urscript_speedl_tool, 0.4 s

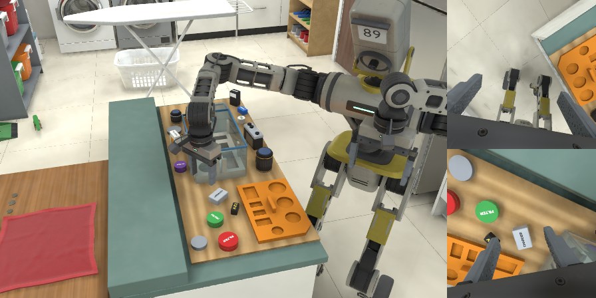R -72 738 942, 0 100 1, -76 0 65, 64. L 353 588 761, 0 100 0, -83 0 56, 110. Base. Camera 871, -1 56 83, 100 2 0

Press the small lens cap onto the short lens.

speedl(in_tool([0.156, -0.123, 0.099, -0.01, 0.01, 0.60]), a=5) # right
rq_move(108) # right
speedl(in_tool([0.000, 0.000, 0.000, 0.00, 0.00, 0.00]), a=5) # left
rq_move(0) # left
set_base([0.000, 0.000, 0.000])
